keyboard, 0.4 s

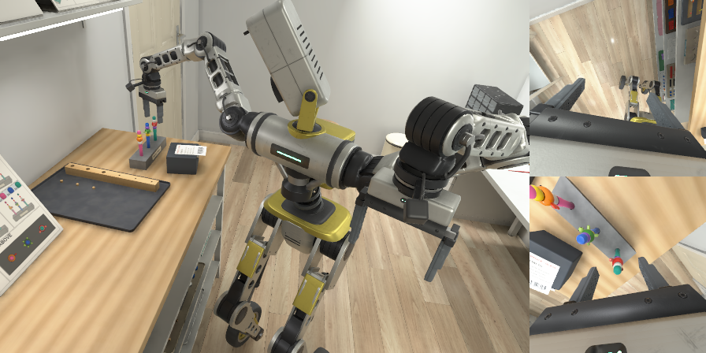R -387 599 1376, 0 100 0, -78 0 62, 71. L 231 368 418, 0 100 0, -81 0 58, 110. Base. Camera 742, 5 52 85, 99 -10 0

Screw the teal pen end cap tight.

R> r8 x1
